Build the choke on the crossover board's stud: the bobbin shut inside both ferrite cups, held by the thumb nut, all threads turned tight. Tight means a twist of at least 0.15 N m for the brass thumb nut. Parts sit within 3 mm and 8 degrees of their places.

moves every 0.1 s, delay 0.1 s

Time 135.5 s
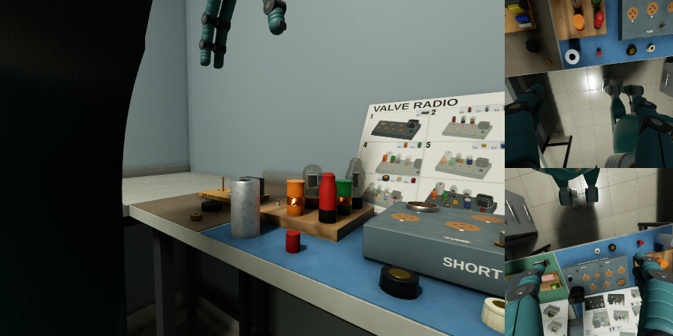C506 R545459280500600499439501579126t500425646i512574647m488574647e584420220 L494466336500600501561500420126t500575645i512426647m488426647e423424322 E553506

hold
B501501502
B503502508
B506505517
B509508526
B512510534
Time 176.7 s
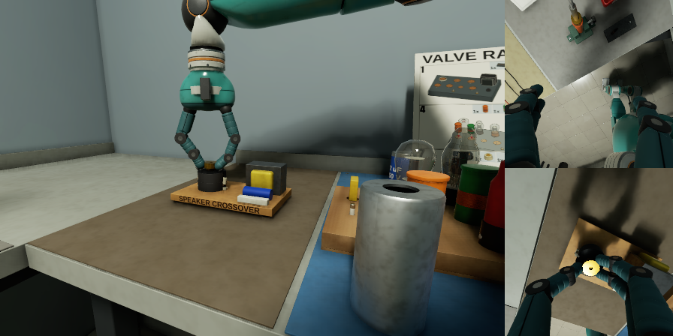C512 R481521357500600500599500514018t500483645i512518646m488518646e553453339 L389463227499600501582500557126t500575645i512426647m488426647e400421155 E466512

R500500499500451500500t500497500
R501500499500443500500i500503500m500503500
R502500499501441500500i500501500e503502500
R502500499501440500500t500498500i500499500m500501500
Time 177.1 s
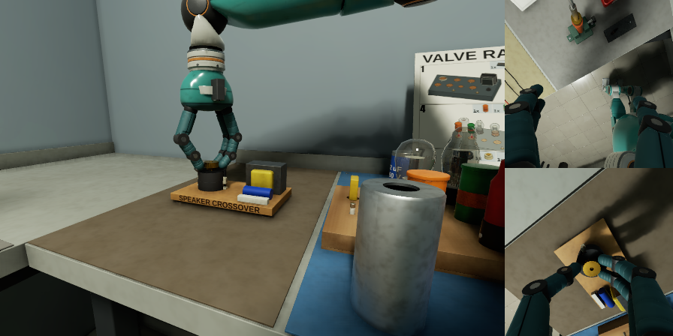C512 R482521356500600500565500576024t500480645i512522646m488521646e554454339 L389462227499600501582500557126t500575645i512426647m488426647e400421155 E466512

R501500499500440500500t500498500i500499500
R501500500500440500500t500498500e503502500
R502500501501441500500
R502500501501441500500t500499500i500501500
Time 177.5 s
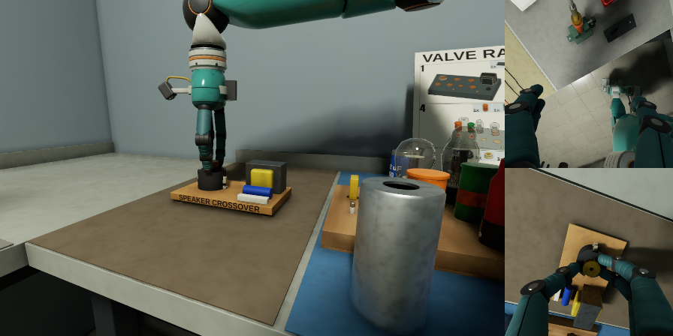C512 R482521356500600500481500598026t500478645i512521646m488522646e555455339 L389462227499600501582500557126t500575645i512426647m488426647e400421155 E466512

R501501501500440500500e501502500
R501500501500440500500
R501499501501441500500
R501500501501441500500
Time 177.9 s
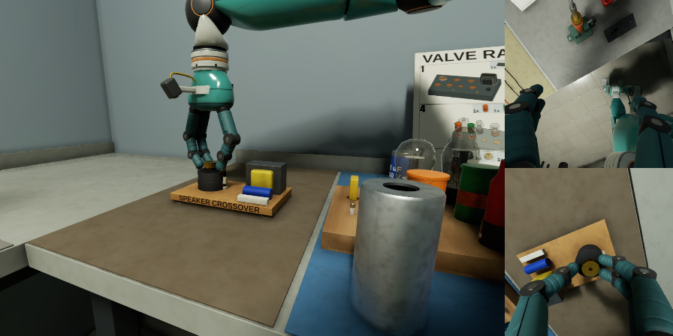C512 R483521357500600500412500548027t500477645i512522646m488522646e555457339 L389463227499600501582500557126t500575645i512426647m488426647e400421155 E466512

R500500502501440500500e498501500
R500501502501440500500
R499500501501440500500
R499500501501441499500e498502501
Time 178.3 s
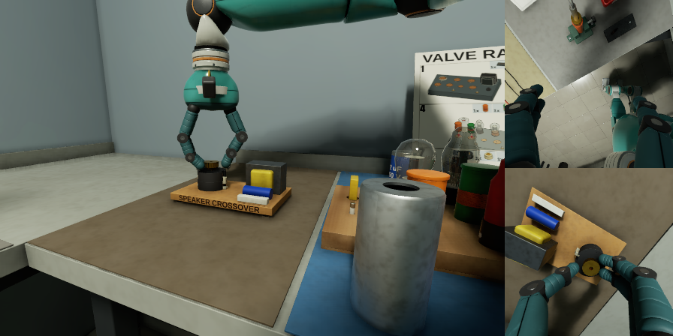C512 R483521357499600500407500462028t500477645i512522646m488522646e555458339 L389462227499600501582500557126t500575645i512426647m488426647e400421155 E466512

R499500501501441499500
R499500501500441500500
R499500501500440500500e498502501
R498500501501440500500
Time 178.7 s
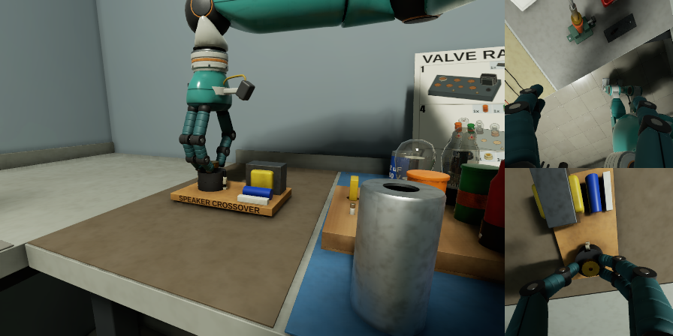C512 R482521358500600500460500408028t500477645i512522646m488522646e555459340 L389463227499600501582500557126t500575645i512426647m488426647e400421155 E466512

R498500500501441500500
R499500499501441500500e500500500
R499500499501440500500
R498499499501440500500
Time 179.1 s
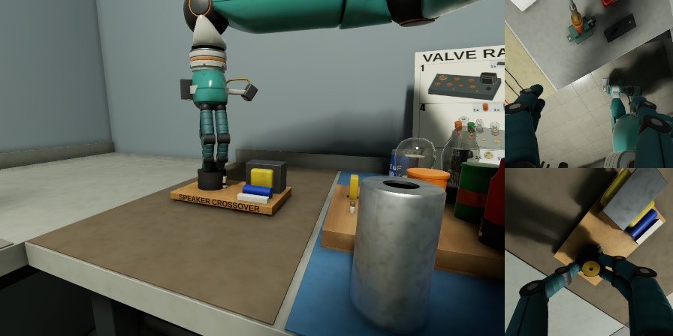C512 R482521358500600500555500417028t500477645i512522646m488522646e554460340 L389462227499600501582500557126t500575645i512426647m488426647e400421155 E466512

R499501499500445500500
R500500499500465500500
R500500500500487500500
hold
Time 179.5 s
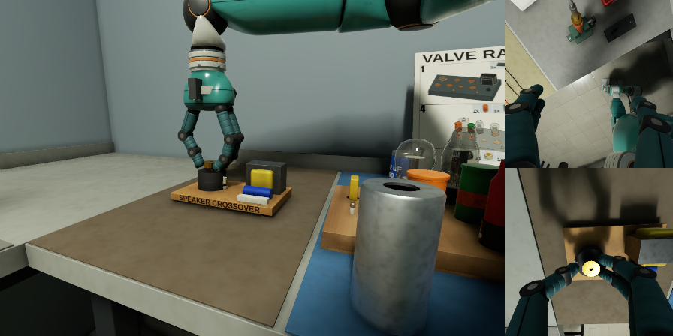C512 R481521357500600500594500467028t500477645i512522646m488522646e554461340 L389463227499600501582500557126t500575645i512426647m488426647e400421155 E466512

hold
R500500500500502500500t500504500i500496500m500496500
R500500500500504500500t500505500m500495500
R500500500500507500500i500496500e499497500
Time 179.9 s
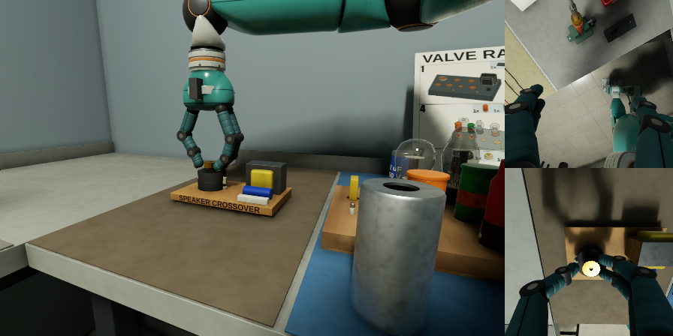C512 R481521358500600500594500466027t500478645i512522646m488521646e554461340 L389463227499600501582500557126t500575645i512426647m488426647e400421155 E466512

R500500500500510500500t500501500i500500501m500499500
R500500500500519500500t500505498i500496499m500496499
R500500501500529500500t500512495i500490497m500490497
R501500501500542500500t500517492i500486494m500486494e499498500
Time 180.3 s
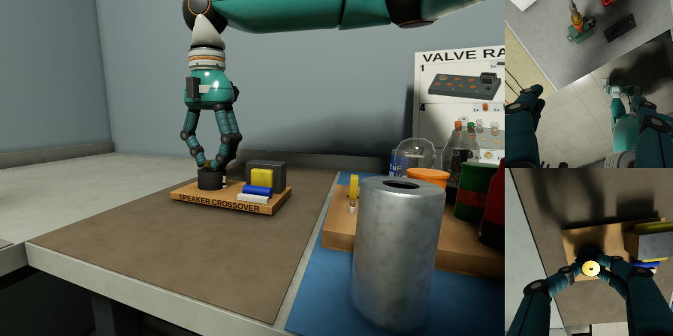C512 R481521358500600500584500445018t500483645i512518647m488518647e554460340 L389462227499600501582500557126t500575645i512426647m488426647e400421155 E466512

R501500501499552500500t500514494i500488495m500487495
R501500501499557500500t500514494m500487495e502495499
R502499500499557500500
R502499500500557500500i500489496
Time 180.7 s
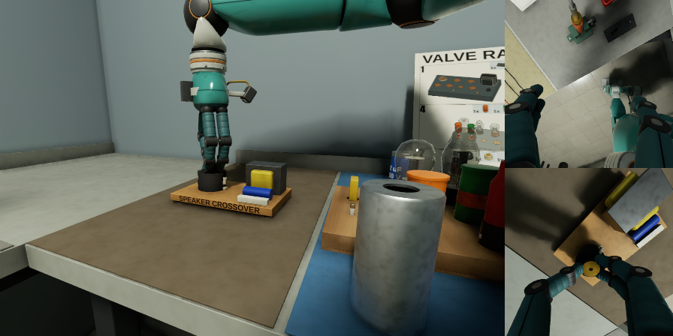C512 R482522358500600500522500402014t500485644i512516646m488516646e554460339 L389463226499600501582500557126t500575645i512426647m488426647e400421154 E466512

R501499500500558500500t500515494
R501499500499558500500e502495500
R501499499499558500500
R501499499500557500500
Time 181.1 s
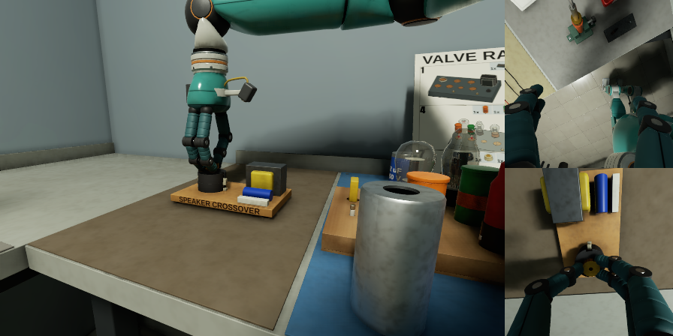C512 R482521358500600500441500419014t500485644i512516646m488516646e555458339 L389463227499600500582500557126t500575645i512426647m488426647e400421155 E466512

R501499499500557500500t500514494m500488496
R501499498499558500500t500513495e501497500
R500499498499558500500i500490497
R500499498500557500500m500488496e500495499 Le500500500
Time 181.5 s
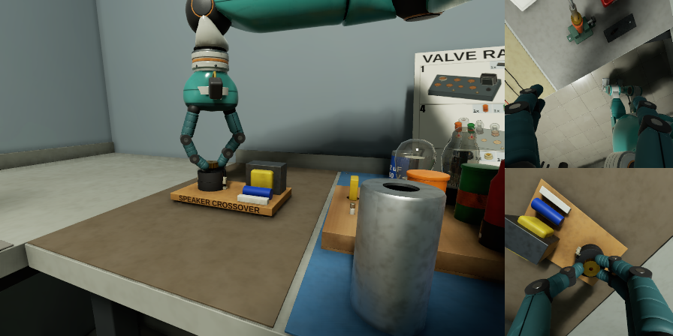C512 R483522357500600500400500492014t500485644i512516646m488517646e555458339 L389463226499600501582500557126t500575645i512426647m488426647e400421154 E466512

R499499498500557500500t500512495m500489496
R499499499499558501500t500511496i500491497
R499499499499558501500t500510496m500490497e500496499
R499500499500557500500t500510496i500492497m500491497
